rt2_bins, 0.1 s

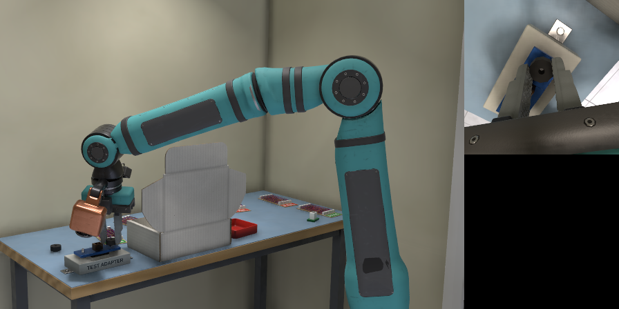R 679 -28 61, 3 -17 -99, -99 -15 0, 23. Camera 77 1273 498, 23 -96 -17, -97 -24 2

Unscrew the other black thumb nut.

0 128 128 128 128 128 129 166
